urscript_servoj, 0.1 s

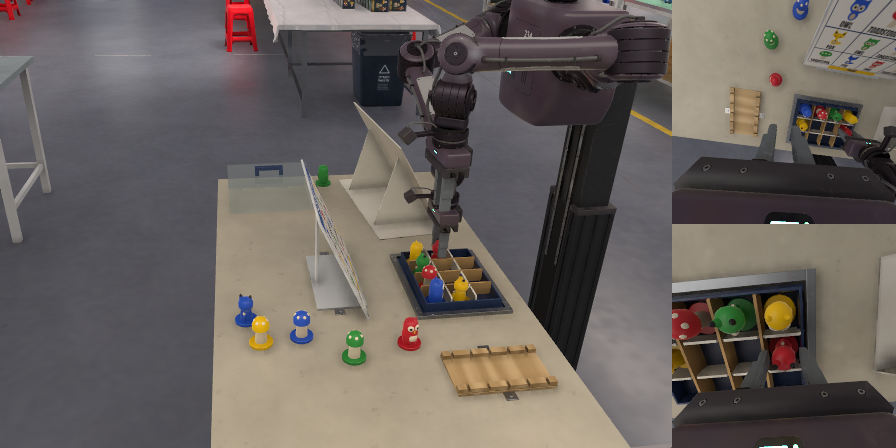R joints 75 -13 -117 78 -65 -9 3, 330 115 52, 0 -1 -100, -2 -100 1, 43. L joints 136 67 -136 106 -83 15 -54, 437 383 312, 0 -1 -100, 5 -100 1, 20. Torso joints 842. Base. Camera 847 1461 840, -16 -87 -46, -99 17 3
servoj([1.3149, -0.2203, -2.0341, 1.3622, -1.1307, -0.1647, 0.0561]) # right
rq_move(156) # right
servoj([2.3729, 1.1726, -2.3800, 1.8573, -1.4415, 0.2596, -0.9394]) # left
rq_move(208) # left
set_torso([0.842])
set_base([0.000, 0.000, 0.0000])

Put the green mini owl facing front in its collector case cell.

servoj([1.3189, -0.2200, -2.0299, 1.3658, -1.1350, -0.1630, 0.0586]) # right
set_base([0.000, 0.000, 0.0001])
